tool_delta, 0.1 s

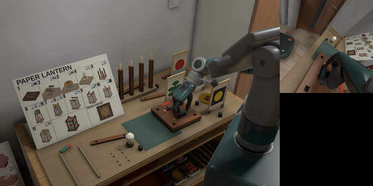R 192 811 999, -1 100 -1, -84 -1 -54, 29, tips 16 16 124, 16 75 125, 6 45 62, -10 43 56, -22 42 51. Base. Camera 881, 0 58 82, 100 0 0

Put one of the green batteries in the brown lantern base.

R500500500500500500498t500500500i500500500m500500500r500500500l501499500
